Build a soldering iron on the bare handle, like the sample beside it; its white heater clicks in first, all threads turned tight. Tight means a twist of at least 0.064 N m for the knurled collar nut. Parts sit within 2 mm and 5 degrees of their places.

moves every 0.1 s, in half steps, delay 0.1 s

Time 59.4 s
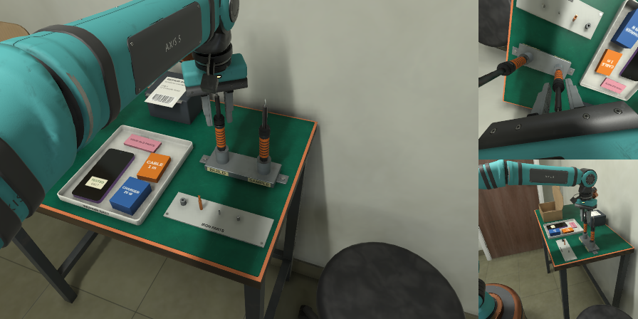C545 R488609392501600500405501469029

R499498499499356501500
R499498499499356501500
R500496497499356501500
R501498499500356500500
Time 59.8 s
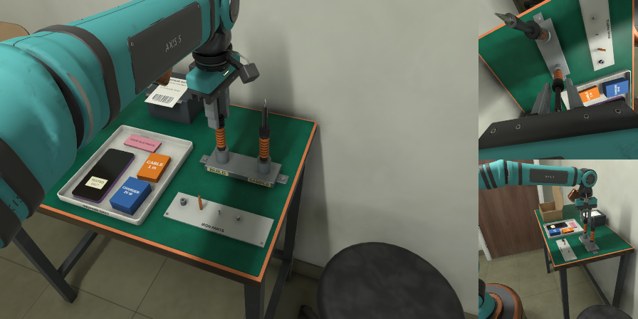C545 R488609392500600500460500408029

R500496497500356500500
R499498499500356500500
R499498499499356499500
R499498499499364499500
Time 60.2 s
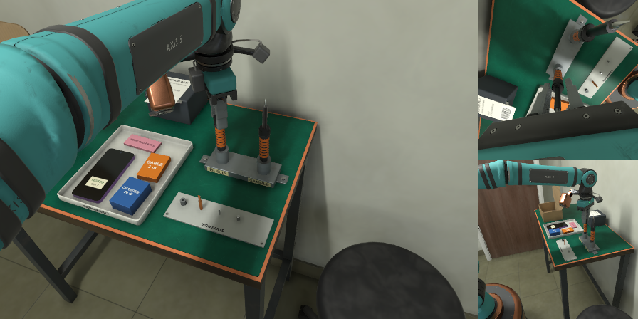C545 R488609392500600501541501409029

R499498499499402499500
hold
hold
R500496500500498500495
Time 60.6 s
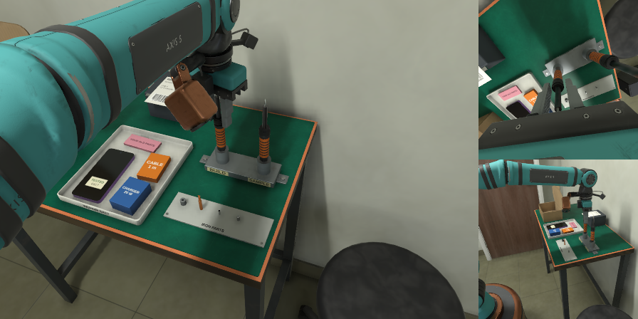C545 R488609392500600500582500442029

hold
hold
R500498497500500500495
hold
